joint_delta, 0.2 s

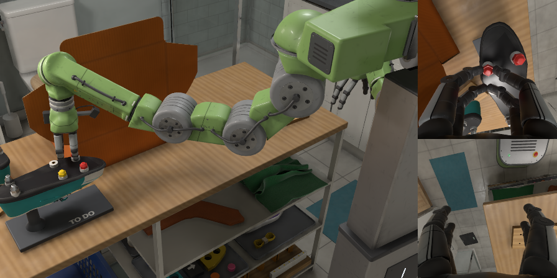R joints 24 -30 84 61 114 155 0, 415 -343 113, 0 0 -100, 0 100 0, 126, tips 18 -74 147, 18 74 147, -18 74 147, -18 -74 147. L joints 49 38 39 36 122 144 60, 461 641 187, 1 6 -100, -97 24 0, 13, tips 19 15 146, 18 -14 146, -18 -6 143, -18 7 143. Torso joints 745. Base. Camera -613 790 982, 71 -38 -59, -47 -88 1

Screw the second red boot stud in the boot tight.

R499501499499500500501500 L499497531455550460234487t500491497i500511496m500503499r500497499 B500500500
